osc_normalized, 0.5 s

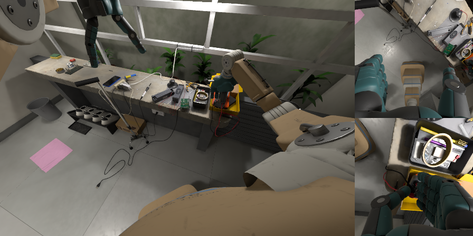R 524 -538 113, 8 -12 -99, 88 -45 13, 17, tips 0 -23 180, 43 20 183, 14 20 183, -14 20 183, -43 20 183. L 660 -33 435, 1 0 -100, 0 -100 0, 156, tips 0 97 180, 43 -93 183, 14 -93 183, -14 -93 183, -43 -93 183. Camera 101 -38 635, 57 -26 -78, -42 -91 0

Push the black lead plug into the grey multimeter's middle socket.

[-0.008, 0.014, -0.006, 0.004, 0.014, 0.045, 0.79, 0.000, -0.017, 0.011, 0.000, 0.013, 0.001, 0.000, 0.013, 0.001, 0.000, 0.013, 0.001, 0.000, 0.013, 0.001, 0.002, -0.001, 0.002, 0.000, 0.000, 0.000, -1.00, 0.000, 0.000, 0.000, 0.000, 0.000, 0.000, 0.000, 0.000, 0.000, 0.000, 0.000, 0.000, 0.000, 0.000, 0.000]
